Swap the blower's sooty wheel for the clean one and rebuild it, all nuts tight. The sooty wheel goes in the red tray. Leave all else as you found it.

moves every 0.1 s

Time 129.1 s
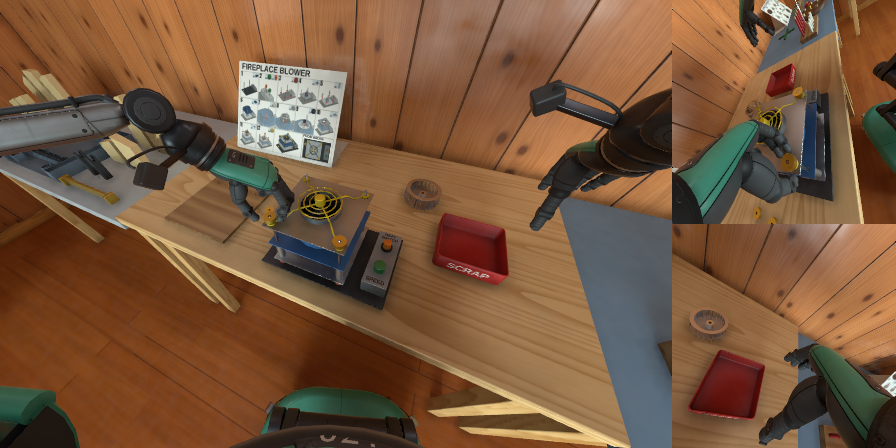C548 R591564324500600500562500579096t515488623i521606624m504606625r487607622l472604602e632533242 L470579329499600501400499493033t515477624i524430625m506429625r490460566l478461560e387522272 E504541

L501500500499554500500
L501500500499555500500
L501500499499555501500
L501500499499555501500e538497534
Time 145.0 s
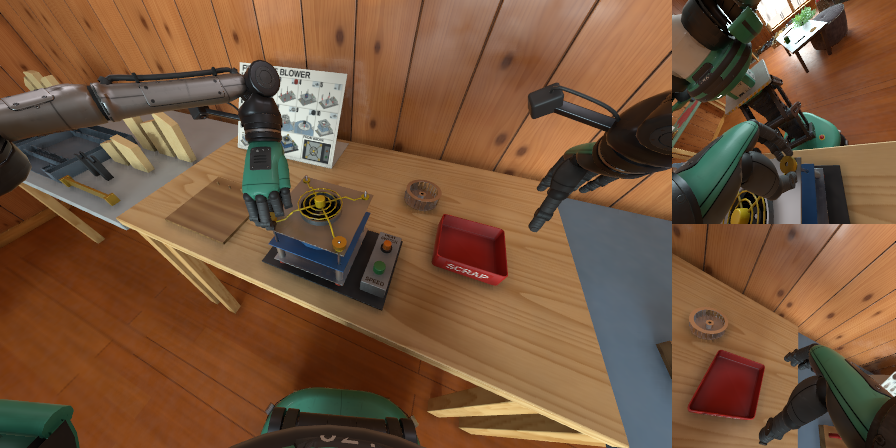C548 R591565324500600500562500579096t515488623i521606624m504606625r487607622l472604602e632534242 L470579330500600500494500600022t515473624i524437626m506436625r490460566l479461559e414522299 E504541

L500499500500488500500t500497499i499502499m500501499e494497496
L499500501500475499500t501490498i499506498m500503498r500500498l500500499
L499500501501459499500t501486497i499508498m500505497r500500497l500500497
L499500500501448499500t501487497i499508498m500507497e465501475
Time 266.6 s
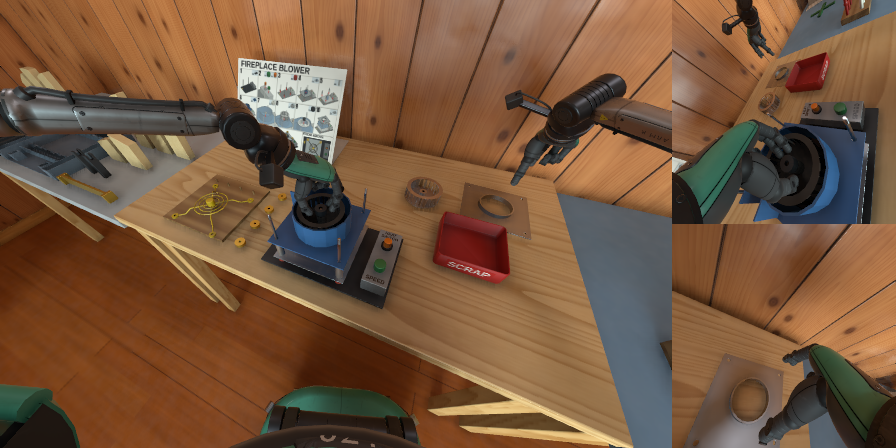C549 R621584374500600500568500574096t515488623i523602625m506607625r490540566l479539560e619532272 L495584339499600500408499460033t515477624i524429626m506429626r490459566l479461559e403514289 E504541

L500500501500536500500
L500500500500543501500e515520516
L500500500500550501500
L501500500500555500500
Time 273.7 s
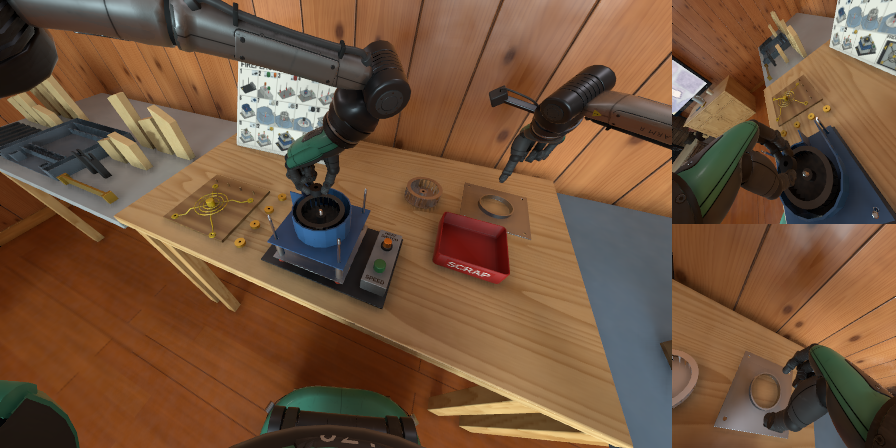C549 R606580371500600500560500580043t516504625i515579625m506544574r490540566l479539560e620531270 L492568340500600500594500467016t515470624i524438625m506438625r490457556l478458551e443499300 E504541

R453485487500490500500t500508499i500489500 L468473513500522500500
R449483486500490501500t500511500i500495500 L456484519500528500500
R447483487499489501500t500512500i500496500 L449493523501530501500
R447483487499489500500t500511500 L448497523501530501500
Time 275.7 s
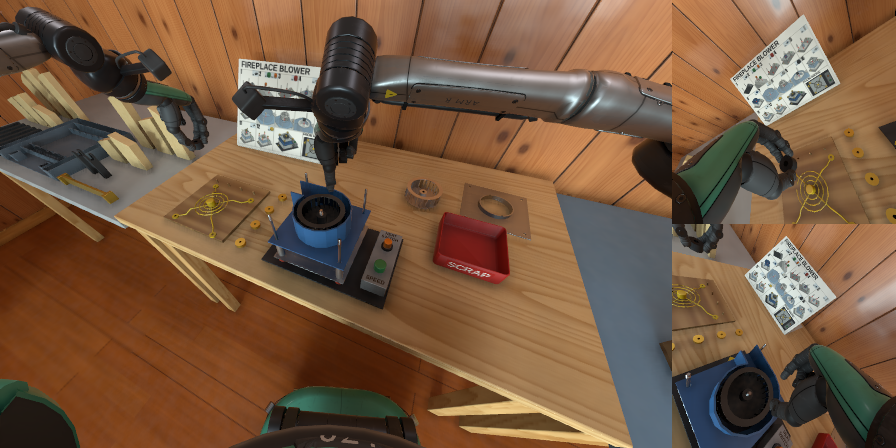C549 R499564341501600500487500599019t515523624i515570626m506544574r490540566l479539560e586521296 L425563370500600500483500402016t515469624i524438625m506438625r490457556l478458551e386517269 E504541

R482517495500495500500
R491518497500497501500
R497517498
R500513499500499500500
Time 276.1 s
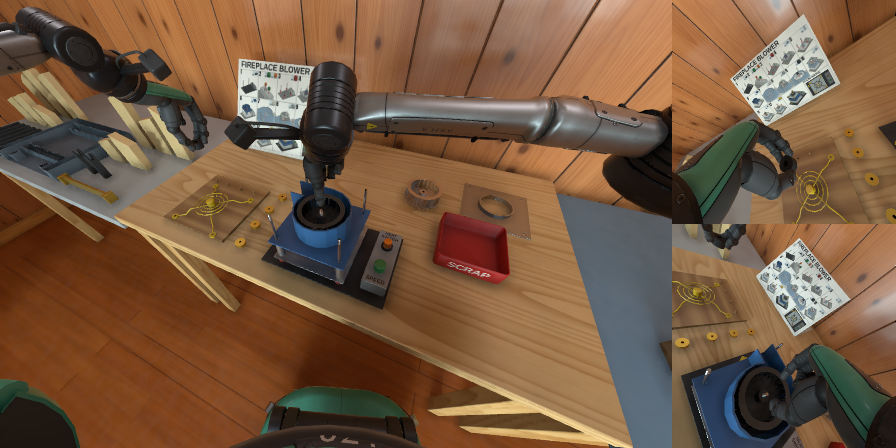C549 R495572339500600499483501599019t515523624i515570626m506544574r490540566l479539560e583525297 L425563370500600500483500402016t515469624i524438625m506438625r490457556l478458551e386517268 E504541

R501507500
hold
hold
hold
R500507499
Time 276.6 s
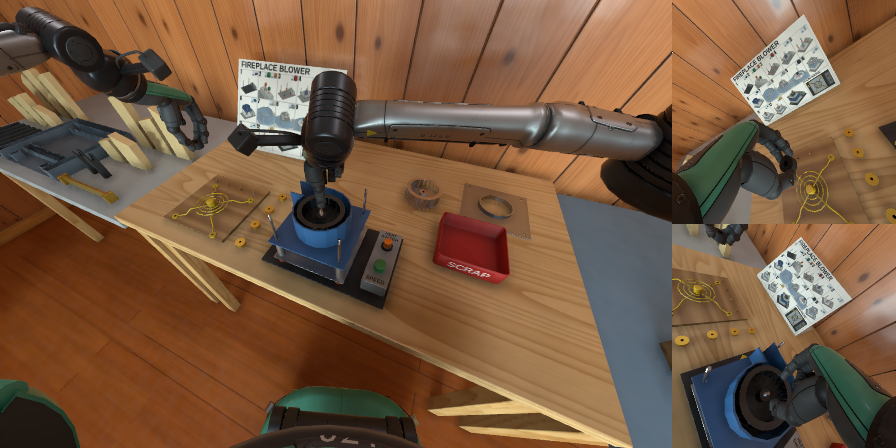C549 R495573340500600500482500598019t515523624i515570626m506544574r490540566l479539560e583525297 L425563370500600500483500402016t515469624i524438625m506438625r490457556l478458551e386517269 E504541

R500515499 Lt501482494i497511496
R500521499
R500523499501500501500
R500522499
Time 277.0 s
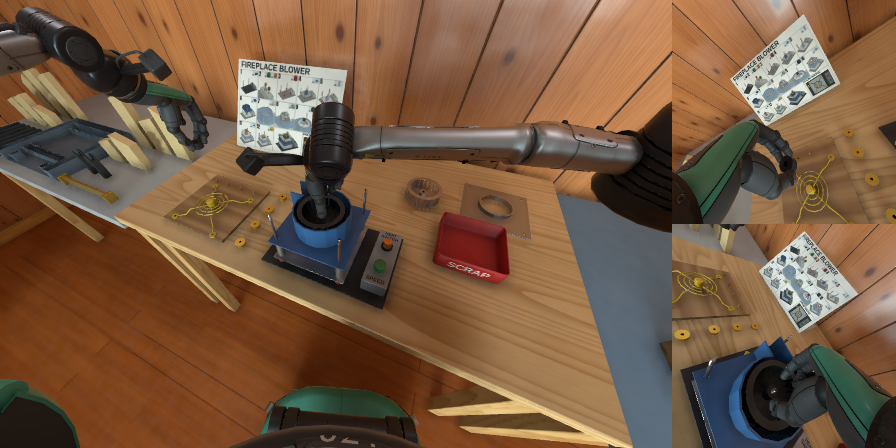C549 R495581339500600500482500598019t515523624i515570626m506544574r490540566l479539560e583529297 L425563370500600500483500402016t515470624i524438625m505438625r490457556l478458551e386517269 E504541

R501518500
R501513500
R500509500
hold
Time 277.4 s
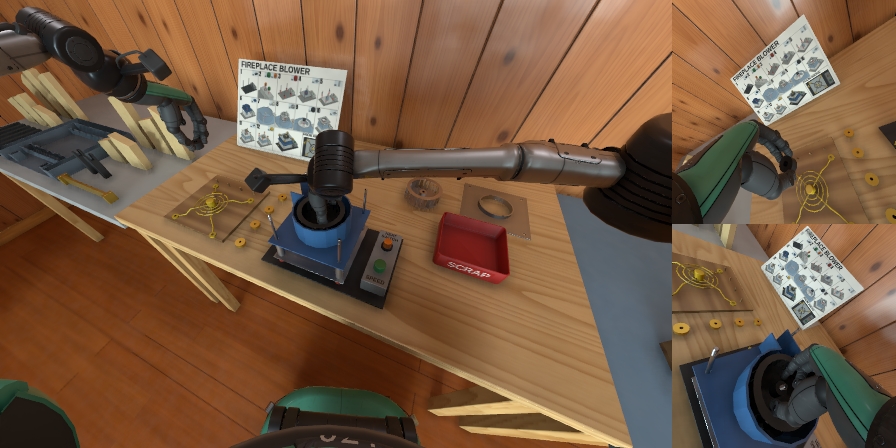C549 R495588339500600500482500598019t515523624i515570626m506544574r490540566l479539560e583532297 L425563370500600500483500402016t515470624i524438625m505438625r490457556l478458551e386517269 E504541

hold
Lm501506497
hold
Rt500503500i500497500
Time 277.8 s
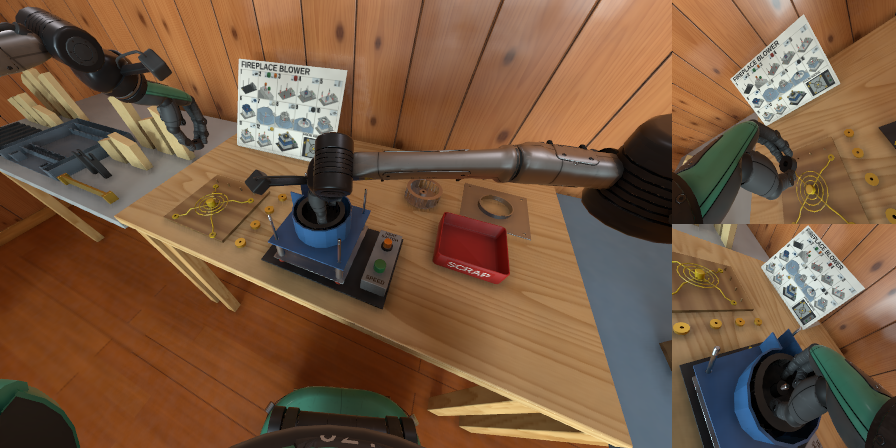C549 R495588339500600500482500598019t515523624i515570626m506544574r490540566l479539560e583532297 L425563370500600500483500402016t515469624i524438625m506438625r490457556l478458551e386517269 E504541

R501500499t500505500i500494500
Rt500505500
Rt500505500i500494500
Rt499504500i500494500
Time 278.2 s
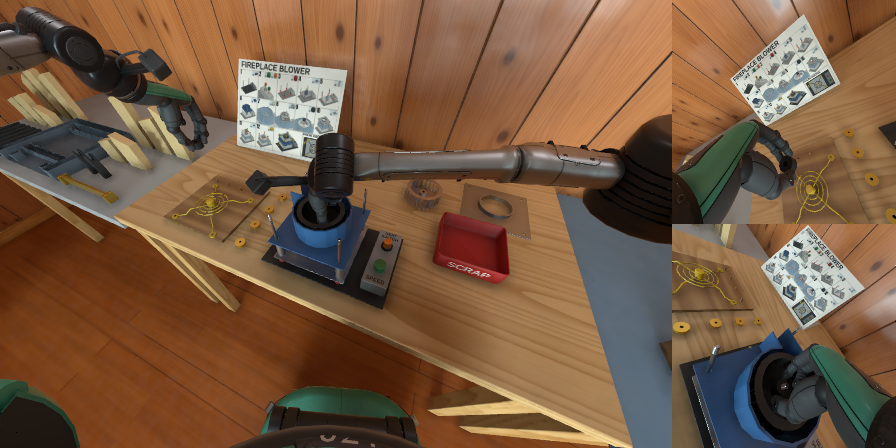C549 R495588339500600500483500598011t515528624i515565626m506543574r490540566l479539560e583532297 L425563370500600500483500402017t514469624i524438625m506437625r490457556l478458551e386517269 E504541

Rt500504500i501494500
Rt500501500i500499499
Rt501504499i501494498r500500499l500500499
Rt501508498i501490497m500500497r500500497l501500497
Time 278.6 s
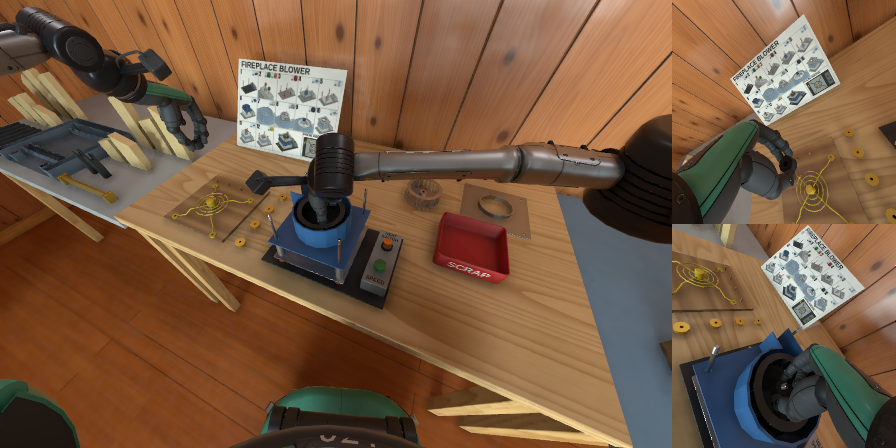C549 R495588339500600500483500598008t515530624i515563626m506544574r490540566l478539560e583532297 L425563370500600500483500402017t514469624i524438625m506437625r490457556l478458551e386517269 E504541

hold
Rm500500497r500500497l501500497
Rm500500497r500500497l501500497
Rm500500497r500500497
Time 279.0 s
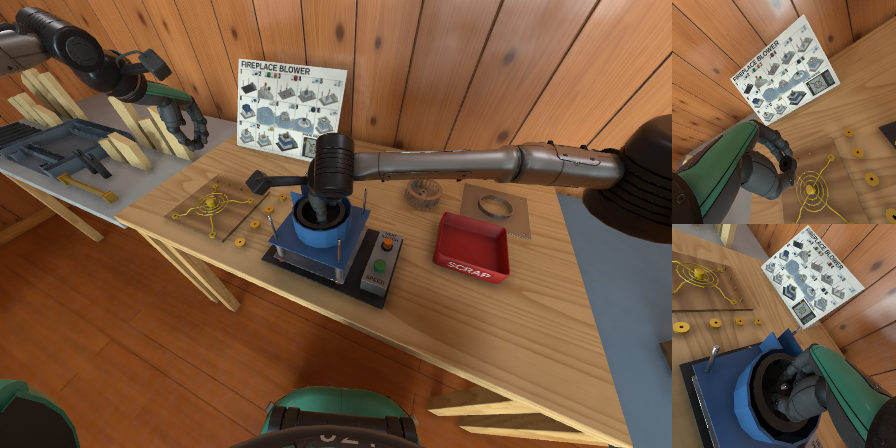C549 R495588339500600500483500598007t515530624i515562626m506544571r490540562l479539556e583532297 L425563370500600500483500402017t514469624i524438625m506437625r490457556l478458551e386517268 E504541

Rm500500497r500500497l500500498
R501499499m500500497r500500497l500500498
R501496499
R500493499t500507498m500500497r500501498l500501498
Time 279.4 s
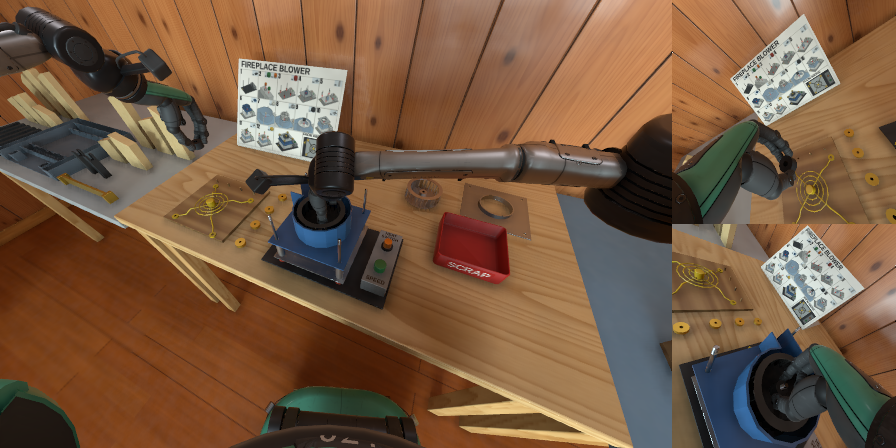C549 R495587339500600500483500598007t516531624i515562626m507544567r491540559l479539553e584532297 L425563370500600500483500402017t514469624i524438625m506437625r490457556l478458551e386517268 E504541

R500491499
R500491499
R500491499m500501498r499501499l500501499 Lt503483495i498512496m500507498
R500490499
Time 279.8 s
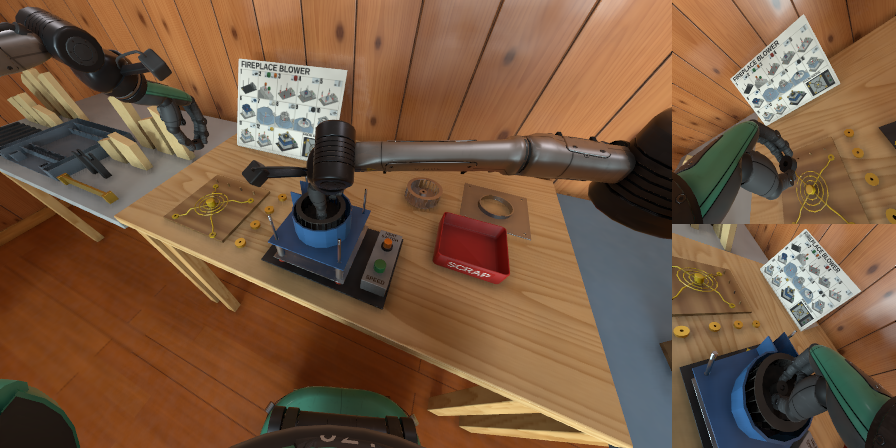C549 R495584339500600500482500598007t516531624i515562626m507545564r490541557l479541552e584530297 L425563370500600500483500402017t515469624i524438625m506438625r490457556l478458551e386517268 E504541

R500490499
R500492499r500502499
R500495500
R500497500
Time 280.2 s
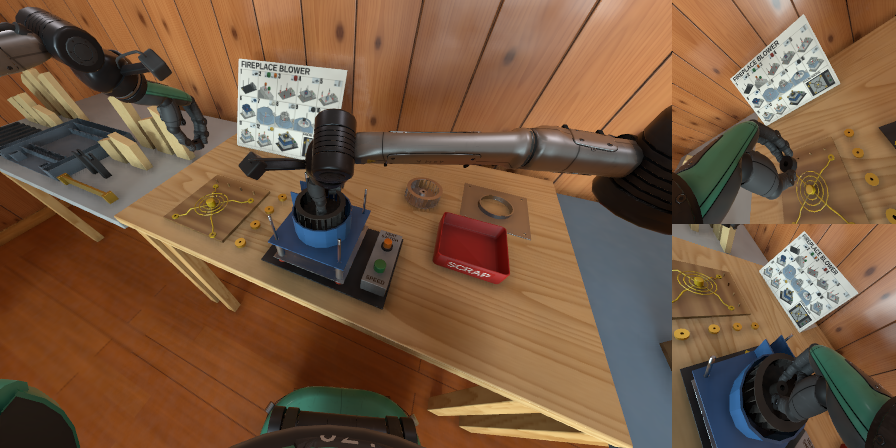C549 R495581339500600500482500598008t515531624i515562626m507545563r490543557l478541551e584529297 L425563370500600500483500402016t515470624i524438625m506438625r490457556l478458551e386517268 E504541

hold
hold
R500493499
R500485499
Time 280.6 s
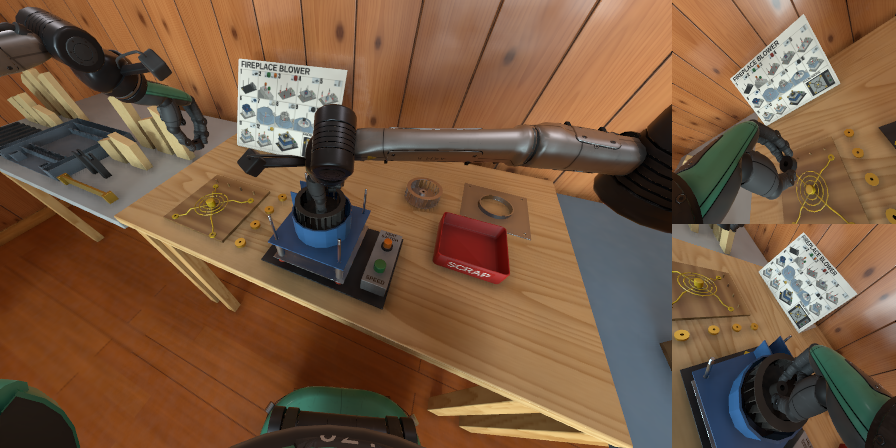C549 R495580339500600500482500598008t515531624i515562626m507545563r490543556l478541551e584528297 L425563370500600500483500402016t515470624i524438625m506438625r490457556l478458551e386517268 E504541

R500476499
R502470500
R509466500499502500500
R519466499499505500500
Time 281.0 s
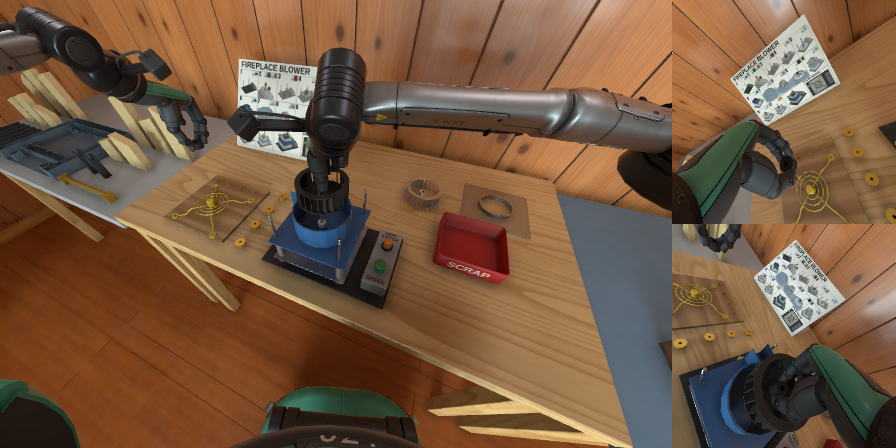C549 R497568339500600500484500599008t515530624i515561626m507545563r490543556l478541551e585523296 L425563370500600500483500402016t515470624i524438625m506438625r490457556l478458551e386517269 E504541

R534473498500508500500
R547483498500511500500
R554492498500513500500
R556497498499514500500
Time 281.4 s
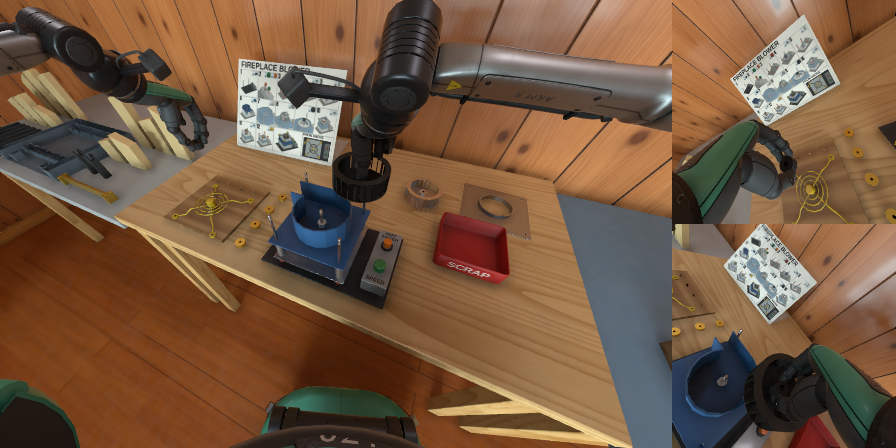C549 R515560339499600501499499600008t515530624i515561626m507545563r490543556l478541551e598520290 L425563370500600500483500402016t515470624i524438625m506438625r490457556l478458551e386517269 E504541

R556501498499514499500
R555503497500514499500
R554507497500513499500
R554511498499513500500
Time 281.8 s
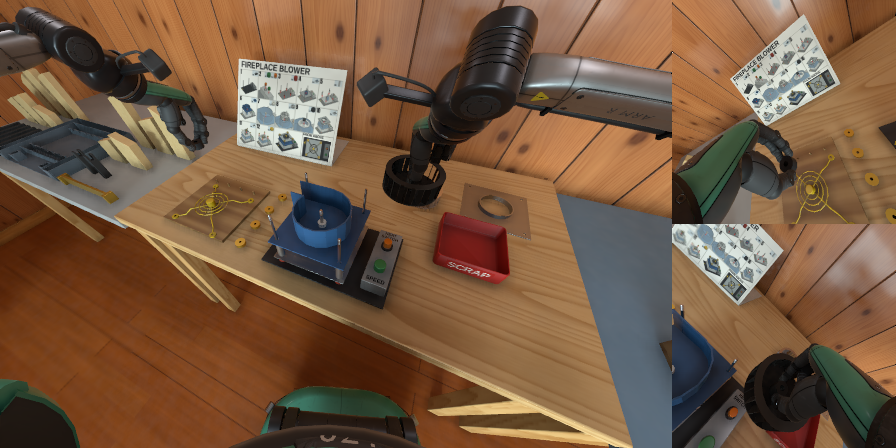C549 R541562338499600500521500598008t515530624i515561626m507545563r490543556l478541551e612522278 L425563370500600500483500402016t515470624i524438625m506438625r490457556l478458551e386517269 E504541

R553516498499513500500
R551519497500513499500e522507471
R550521497500513499500
R549522497500512500500
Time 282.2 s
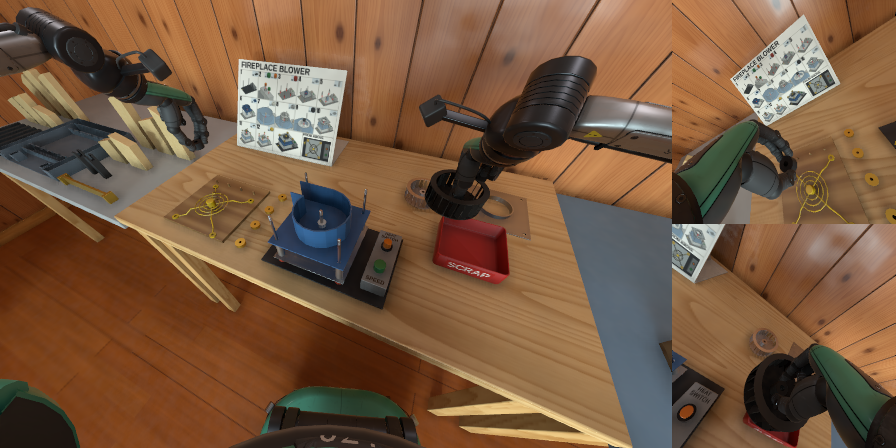C549 R561570337499600500538500593008t515530624i515561626m507545563r490543556l478541551e623526265 L425563370500600500483500402016t515470624i524438625m506438625r490457556l478458551e386517269 E504541

R547524498500511499500
R544524498500511499500
R539524498500510500500
R533524498500508500500
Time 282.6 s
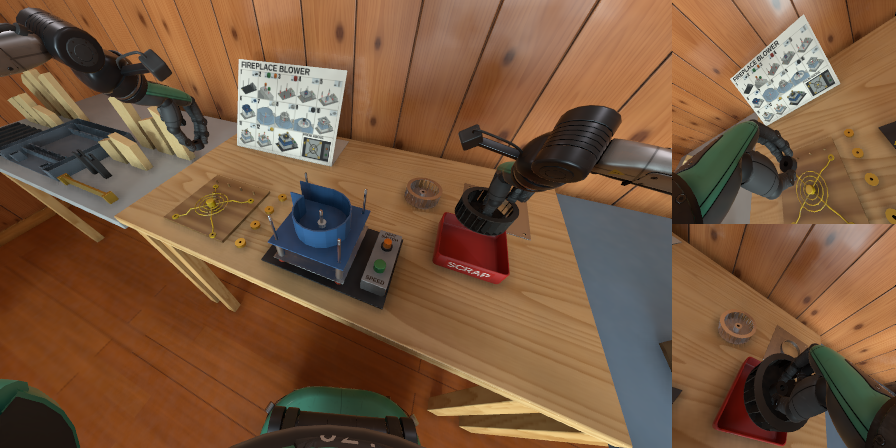C549 R581582336499600500553501585008t515530624i515561626m507545563r490543556l478541551e628531254 L425563370500600500483500402016t515470624i524438625m506438625r490457556l478458551e386517269 E504541

R522525498500505499500
R512526499500503499500
R505524500
R501520500
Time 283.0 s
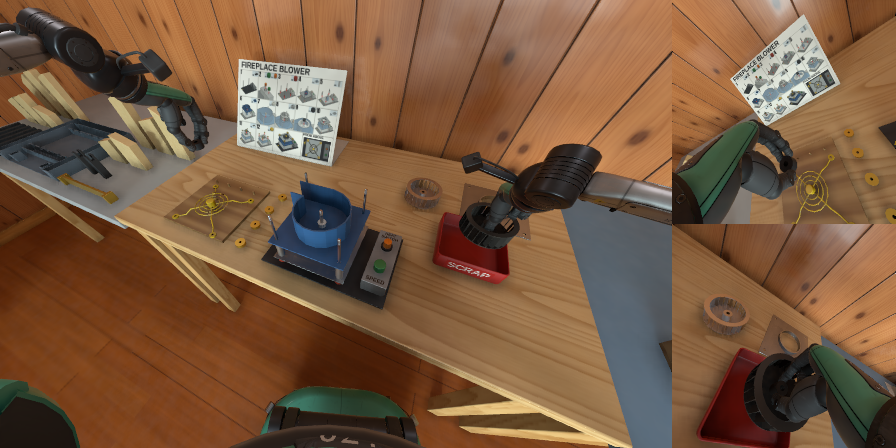C549 R586593336500600500557500582008t515530624i515561626m507545563r490543556l478541551e629534252 L425563370500600500483500402016t515470624i524438625m506438625r490457556l478458551e386517269 E504541

R500515499
R500511499
hold
R500501500
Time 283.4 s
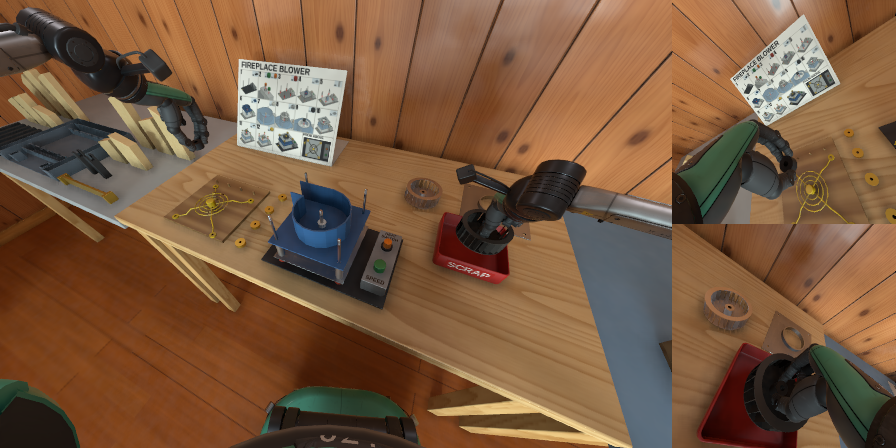C549 R586597336500600500557500582008t515530624i515561626m507545563r490543556l478541551e629535252 L425563370500600500483500402016t515470624i524438625m506438625r490457556l478458551e386517269 E504541

hold
hold
R502506502
R504514503
R504521503
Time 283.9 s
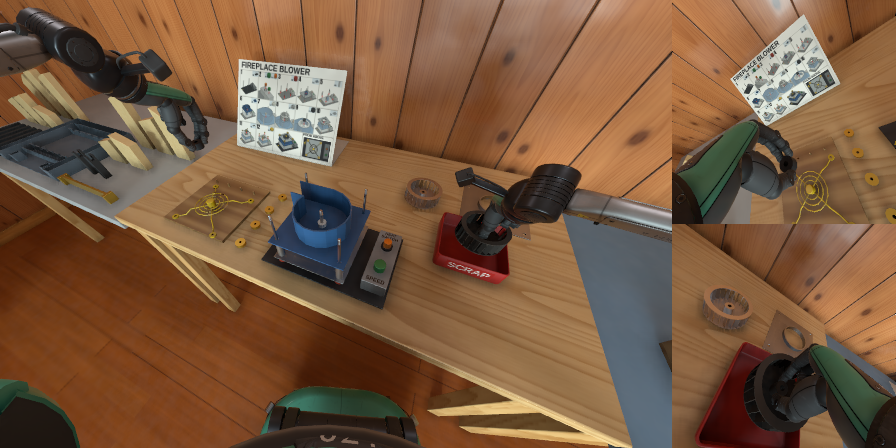C549 R587600337500600500557500582008t515530624i515561626m507545563r490543556l478541551e629536253 L425563370500600500483500402016t515470624i524438625m506438625r490457556l478458551e386517269 E504541

R502525501e498503505
R500524500
R500519500
R500513499
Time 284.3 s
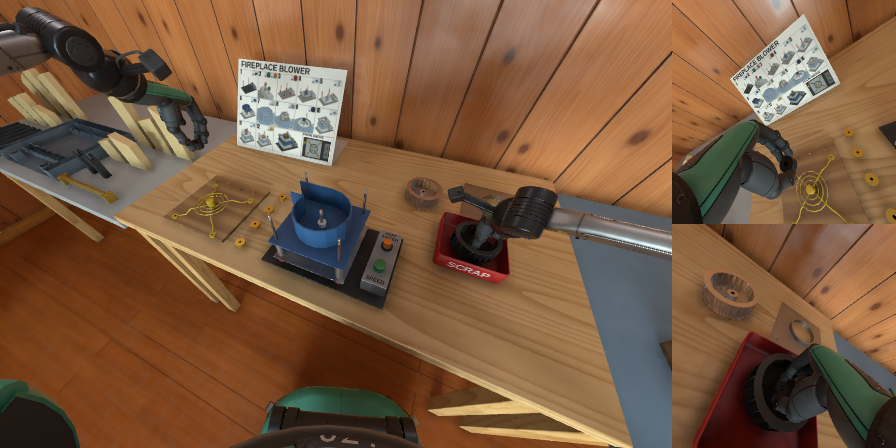C549 R588609337500600500557500582008t515530624i515561626m507545563r490543556l478541551e628537254 L425563370500600500483500402016t515470624i524438625m506438625r490457556l478458551e386517268 E504541

R500509499
hold
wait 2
Rt500506498i501494498
Rt500502500i500498500
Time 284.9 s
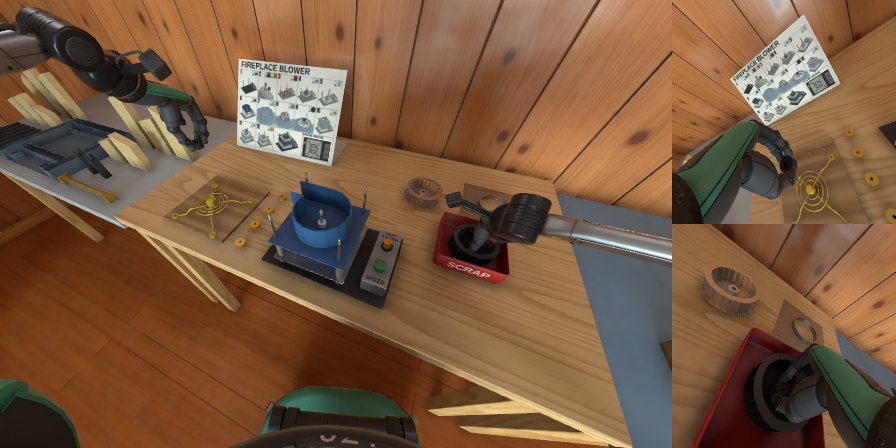C549 R588612337500600500557500582009t515529624i515562626m507545563r490543556l478541551e628538255 L425563370500600500483500402016t515470624i524438625m506438625r490457556l478458551e386517269 E504541

Rt500499500i500501500
Rt500499500i500501500
Rt500498500i500502500
R500498500t500497500i500502500
R500492500t500494500i500507500m500500502r500499501l500500501
R500485500i500507500m500499505r500498504l500499504
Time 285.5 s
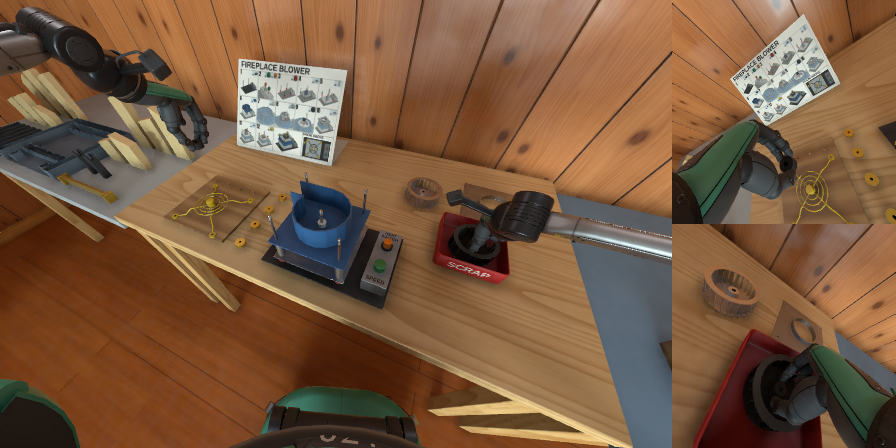C549 R588610337500600500557500582016t515525624i515567626m507545564r490542557l478541552e628538254 L425563370500600500483500402016t515470624i524438625m506438625r490457556l478458551e386517269 E504541

R500477500t500497500m500500505r500499504l500499503
R499471503m500500506r500499503l501498506
R496468513500499500500m500500505r500498504
R491469526500497500500m500499504l501499504
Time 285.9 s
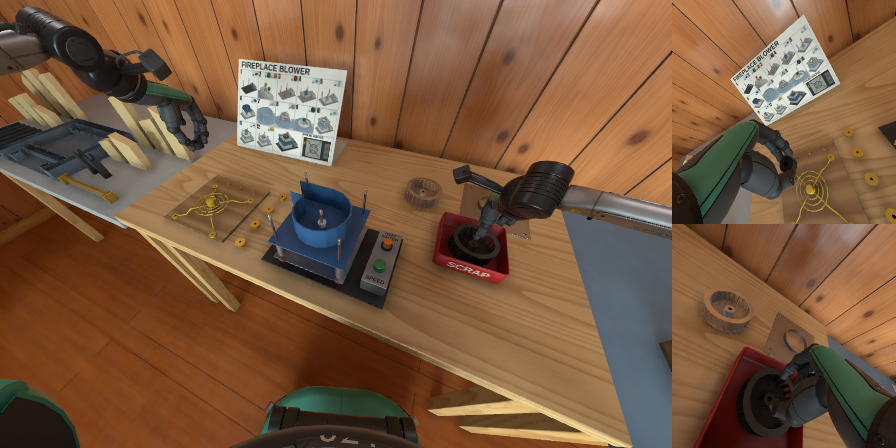C549 R587599340500600500556500583020t515523624i515571626m507544571r490541562l479539558e628535255 L425563370500600500483500402016t515470624i524438625m506438625r490457556l478458551e386517269 E504541

R486478538500495500500m500499503r500499503
R482487547500494500500r500500502
R481493550500495500500e476496541
R482497548500495500500r500501501
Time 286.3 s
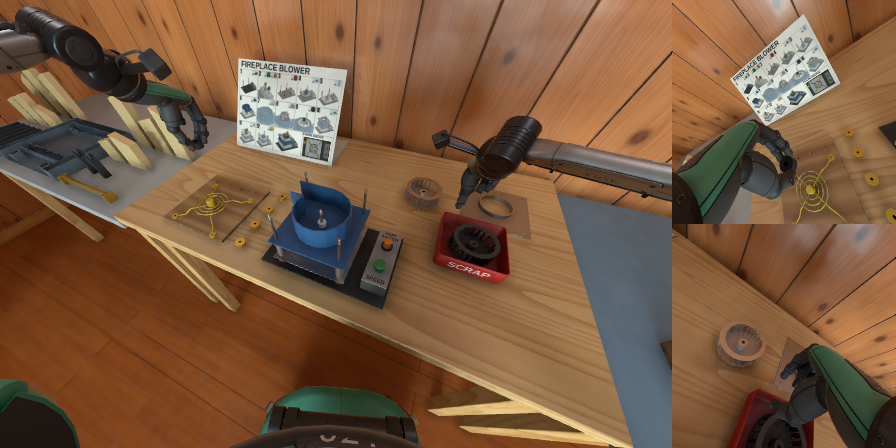C549 R580592358500600499550501587019t515523624i515571626m507543574r490540565l479539559e620533269 L425563370500600500483500402016t515470624i524438625m506438625r490457556l478458551e386517268 E504541

R484500544501495500500r500501501
R485501539501495500500
R487502534501496500500
R489503530501497500500
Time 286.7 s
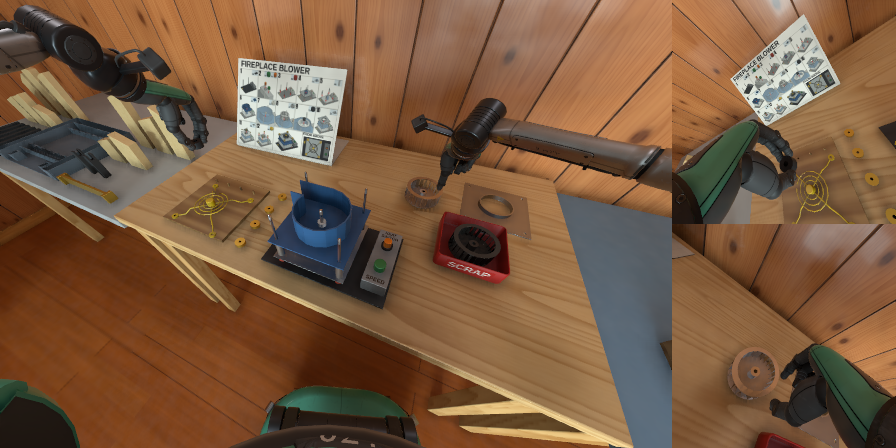C549 R573593377499600499543501590019t515523624i515571626m507543574r490540566l479539559e609534282 L425563370500600500483500402016t515470624i524438625m506438625r490457556l478458551e386517268 E504541

R492505524501497500500
R493507519
R496509512501499500500
R498508505
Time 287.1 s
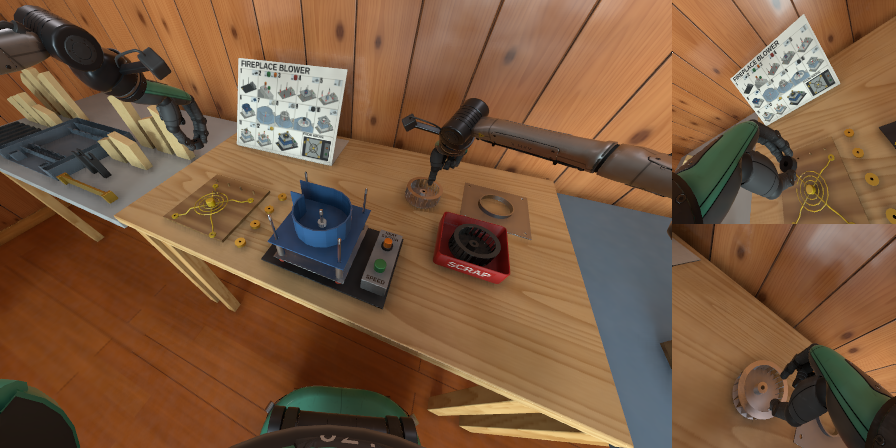C549 R570595384499600499541501591019t515523624i515571626m507543574r490540566l479539559e602536287 L425563370500600500483500402016t515470624i524438625m506438625r490457556l478458551e386517268 E504541

R500505501
hold
hold
hold
R499507502
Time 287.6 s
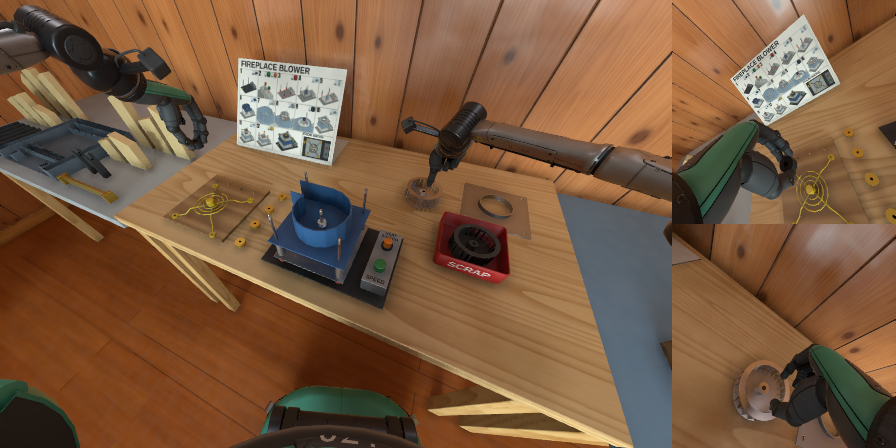C549 R570597384499600500541500591019t515523624i515571626m507543574r490540566l479539559e602536288 L425563370500600500483500402016t515470624i524438625m506438625r490457556l478458551e386517268 E504541

R499515504500500499500
R498522505
R498524505
R499523504
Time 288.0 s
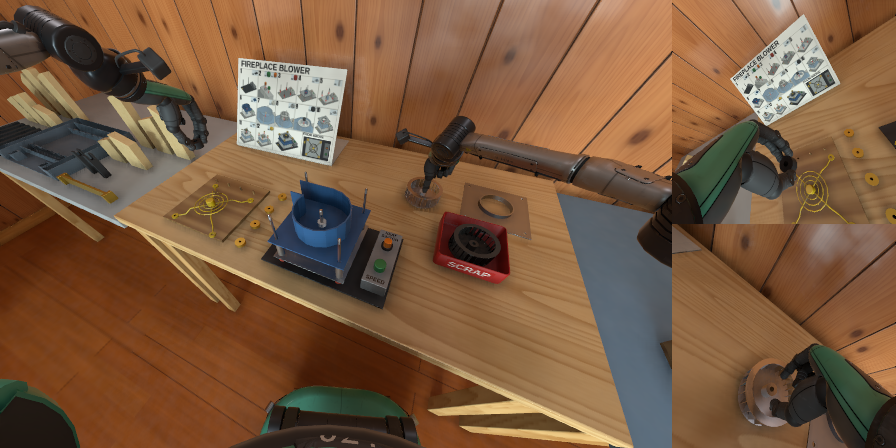C549 R569605386500600499541501591019t515523624i515571626m507543574r490540566l479539559e599540289 L425563370500600500483500402016t515470624i524438625m506438625r490457556l478458551e386517268 E504541

R499519502501499500500
R500514500
R500509500
R500504500
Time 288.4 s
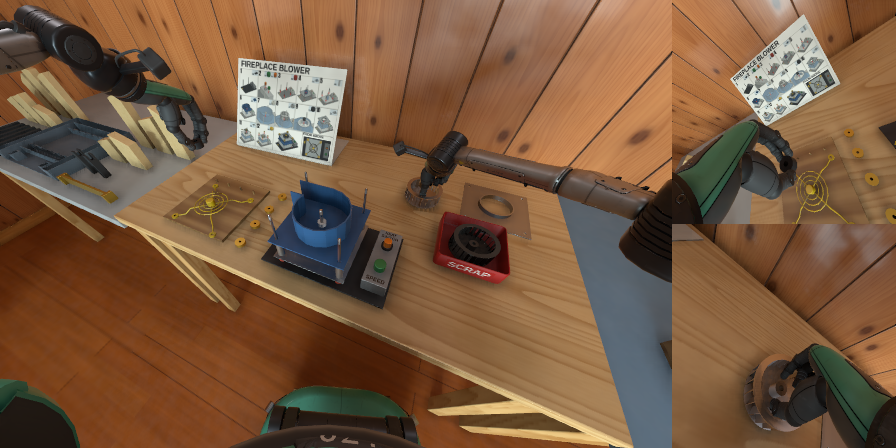C549 R569612387500600500540500592019t515523624i515571626m507543574r490540566l479539559e597543290 L425563370500600500483500402016t515470624i524438625m506438625r490457556l478458551e386517268 E504541

hold
hold
hold
R500500499t500505500i500493500
R500500498
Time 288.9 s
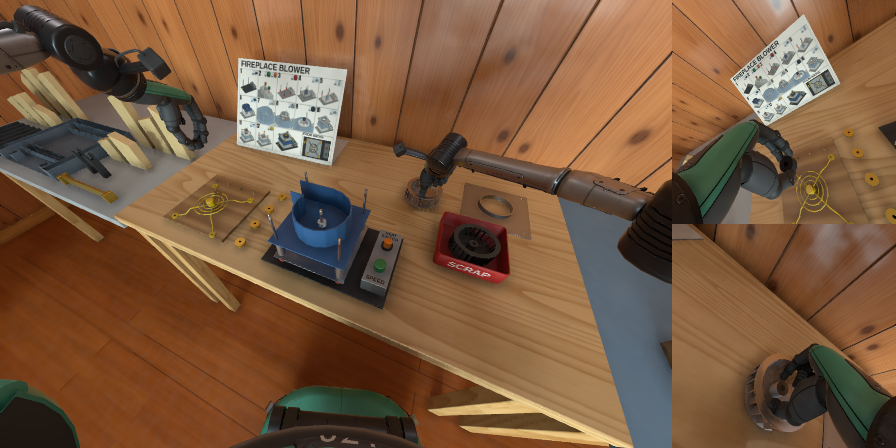C549 R569612387500600500540500592015t515525624i515568626m507543574r490540566l479539559e597543290 L425563370500600500483500402016t515470624i524438625m506438625r490457556l478458551e386517268 E504541

Rt500505500i500493499
Rt500504500i500493499
Rt500504500i500494500
Rt500504500i500497500
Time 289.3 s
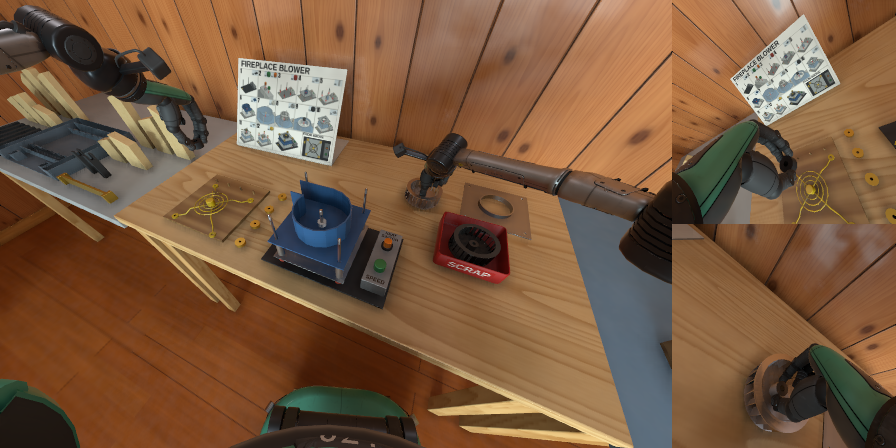C549 R569612387500600500540500592009t515529625i515562626m507543574r490540566l479539559e597543290 L425563370500600500483500402016t515470624i524438625m506438625r490457556l478458551e386517268 E504541

Rt500503499i500497499
Rt500507498i501493497m500500498r500500498l500501498
Rm500500497r500500497l501500497
Rt500509498i501491498m500500497l501500497
